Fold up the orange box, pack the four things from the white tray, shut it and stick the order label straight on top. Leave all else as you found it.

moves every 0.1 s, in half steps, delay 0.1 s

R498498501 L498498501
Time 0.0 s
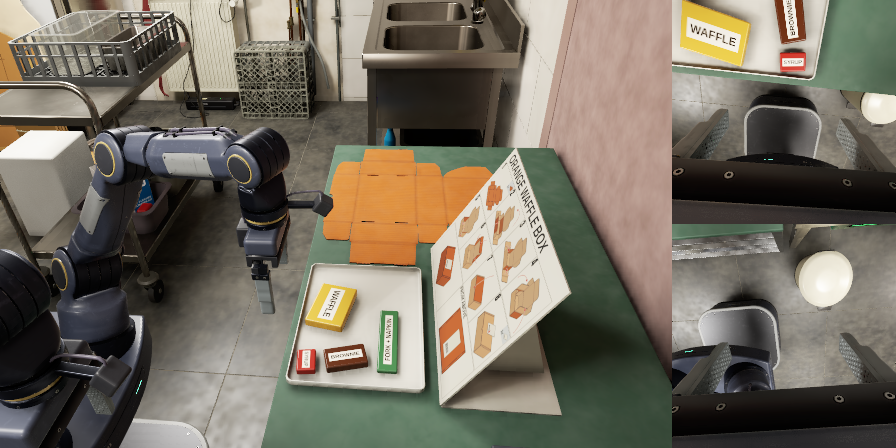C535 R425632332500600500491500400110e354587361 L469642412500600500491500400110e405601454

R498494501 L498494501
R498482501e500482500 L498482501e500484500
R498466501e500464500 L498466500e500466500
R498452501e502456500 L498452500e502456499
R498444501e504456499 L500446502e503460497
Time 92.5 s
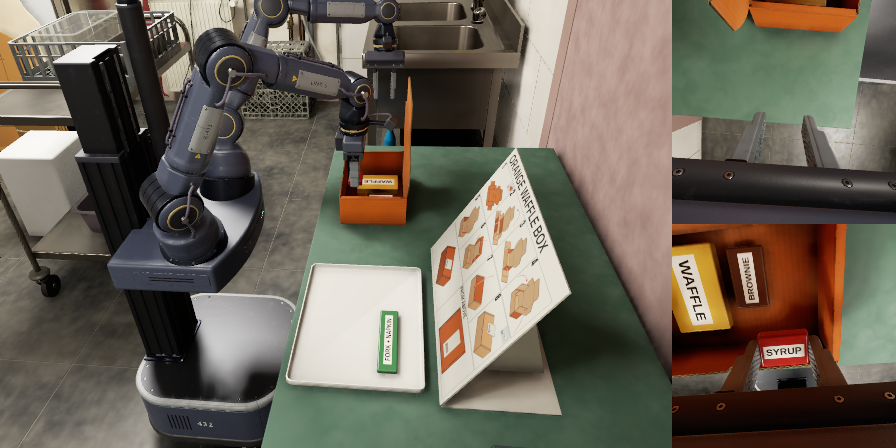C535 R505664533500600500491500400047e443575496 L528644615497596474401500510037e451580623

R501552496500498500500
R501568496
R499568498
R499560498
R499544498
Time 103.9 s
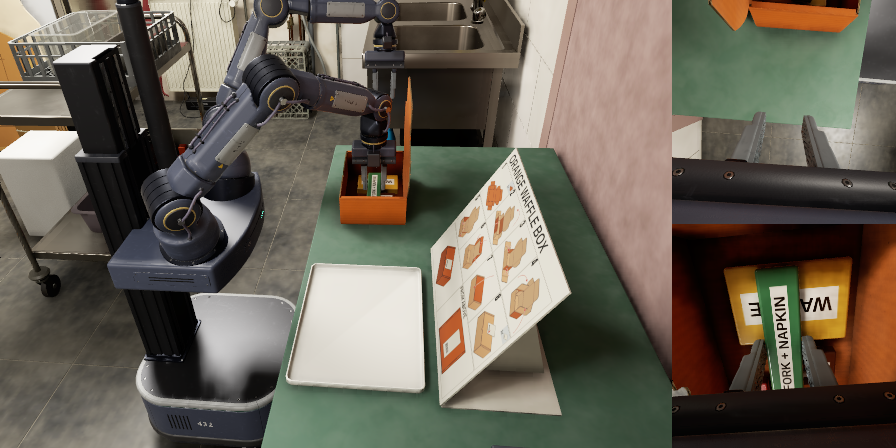C535 R517682551500600500600500492043e463590504 L528644615497596474401500510037e451580623

R499492498
R499462498
R497426497
R495406486502500500500
R493402471506500500500 L499496496
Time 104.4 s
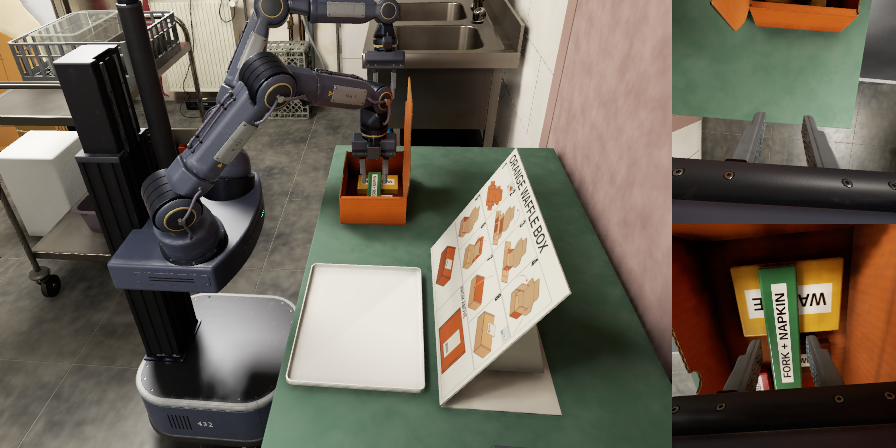C535 R517674551500600500600500492044e461588503 L528644615497596474401500510037e451580623

R488424441515500500500 L514480479506498500500
R485442414521500499500 L529464460511498499500
R486456401525500498500 L539452446515498500500
R486456400527498499500 L544448439516498500500
R494456401531498500500 L541454430515498500500
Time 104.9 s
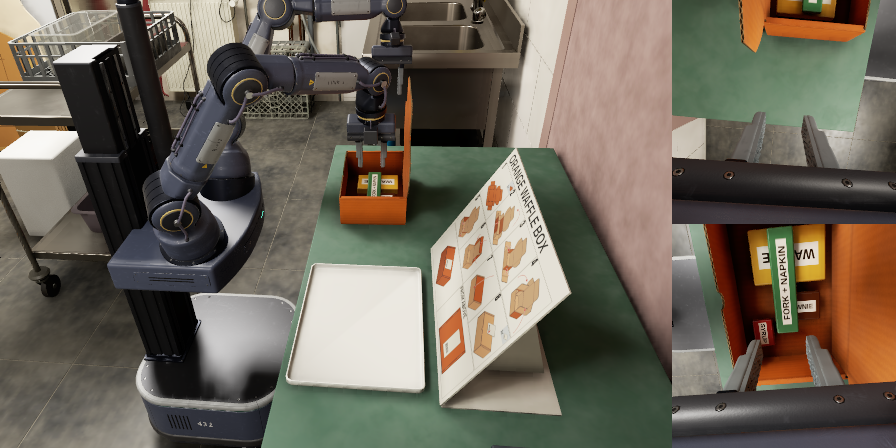C535 R515654534502599515600500492044e449579483 L534637608498598480400500509037e456581618

R505456408537500499500 L531468425513498499500
R517456409544500497500 L516486430
R529456412548500498500 L501502440502500499500
R543460422550500498500 L496506468
R556468436546500497500
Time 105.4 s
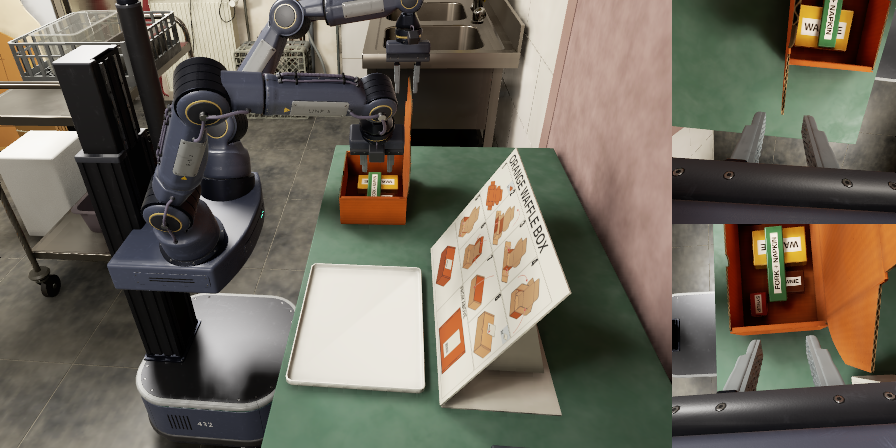C535 R518642508504586550600500492044e440579462 L541631589498599490400499508037e465583607

R566484461529500499500 L498498500
R565500488 L498498500
R541504502500500500500
R514502503
hold
